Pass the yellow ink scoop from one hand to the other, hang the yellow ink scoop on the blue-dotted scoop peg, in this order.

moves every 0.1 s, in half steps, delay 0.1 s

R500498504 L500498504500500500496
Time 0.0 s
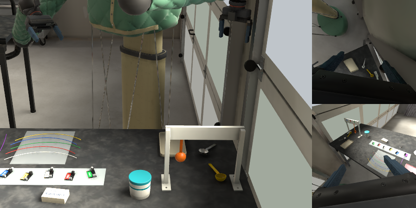C526 R385636673556552435430487430110e312674807 L582629666500600500581500442110e483571593

L494500495500498500500
L484502482498494502486
L468508459496486504500
L452514435493478507488
L444518418491474509500
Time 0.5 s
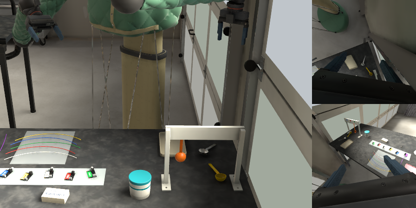C526 R385636673556552435430487430110e312674807 L577631660498600498585501448086e476570594

L441518408489472509487
L445518406489472507500
L451518405489472507487
L455518401487470507500
L460518398487470505486
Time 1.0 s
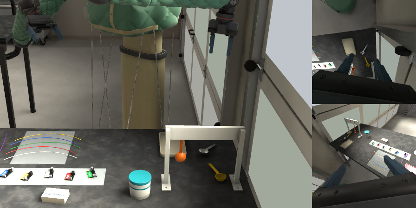C526 R385636673556552435430487430110e312674806 L564636638493599490595504468058e453565601

L466516398486470503500
L468516392484470502490
L476514391484470500500
L485514390484470498500
L495512387482472496500
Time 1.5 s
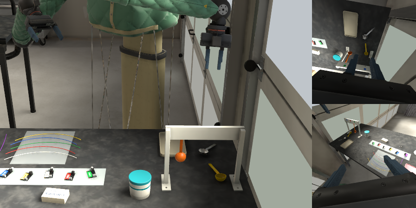C526 R385636673556552435430487430110e312674807 L554642606496597475600504498034e438560608

L503512388482472496500
L513510391482472494500
L520506397483474492497
L520504418485480492497
L517502445488486495500
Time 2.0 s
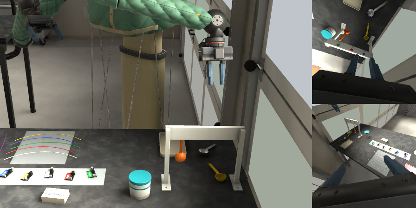C526 R385636673556552435430487430110e312674807 L555645577508592461598501522031e432561611

L513498471492492495500
hold
L504496500
hold
hold
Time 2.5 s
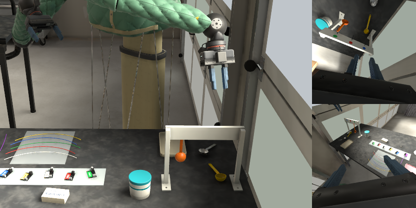C526 R385636673556552435430487430110e312674807 L557645571512590458596500527031e432563611

hold
hold
L502496504
L501494506
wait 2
L502498502
hold
R500502502 L502504502
